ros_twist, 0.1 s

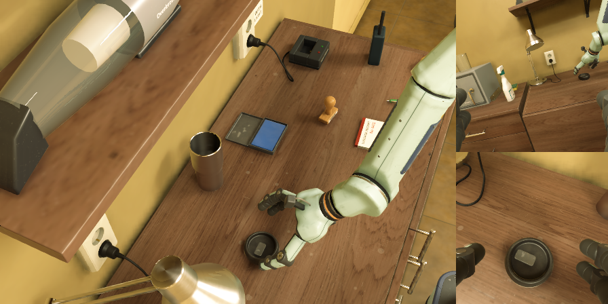R 245 -684 961, 20 -66 -73, -94 -34 5, 116, tips 0 -70 177, 15 68 178, -15 68 178. L 514 50 1186, 10 -99 -7, -97 -8 -23, 152, tips 0 92 177, 15 -91 178, -15 -91 178. Camera 799 -445 1983, -55 -32 -77, -44 90 -6

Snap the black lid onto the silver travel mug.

right_twist: {linear: {x: 0.000, y: 0.000, z: 0.000}, angular: {x: 0.00, y: 0.00, z: 0.00}}
right_gripper: {position: 0.116}
right_thumb: {thumb_x: 0.000, thumb_y: 0.000, thumb_z: 0.000}
right_index: {index_x: 0.000, index_y: 0.000, index_z: 0.000}
right_middle: {middle_x: 0.000, middle_y: 0.000, middle_z: 0.000}
left_twist: {linear: {x: 0.000, y: 0.000, z: 0.000}, angular: {x: 0.00, y: 0.00, z: 0.00}}
left_gripper: {position: 0.152}
left_thumb: {thumb_x: 0.000, thumb_y: 0.000, thumb_z: 0.000}
left_index: {index_x: 0.000, index_y: 0.000, index_z: 0.000}
left_middle: {middle_x: 0.000, middle_y: 0.000, middle_z: 0.000}
